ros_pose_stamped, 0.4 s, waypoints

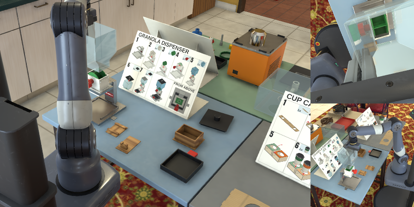R 424 257 371, -1 0 -100, 99 -12 -1, 3. Base. Camera -583 -626 991, 72 39 -57, 50 -86 4
pose: {position: {x: 0.4243, y: 0.2566, z: 0.3713}, orientation: {x: -0.748, y: -0.663, z: 0.003, w: 0.001}}
gripper: {position: 0.0033}
base: {forward: 0.0000, left: 0.0000, turn_left: 0.000}

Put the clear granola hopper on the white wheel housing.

pose: {position: {x: 0.4229, y: 0.2550, z: 0.3680}, orientation: {x: -0.750, y: -0.662, z: 0.002, w: -0.003}}
gripper: {position: 0.0000}
base: {forward: 0.0001, left: 0.0002, turn_left: 0.000}
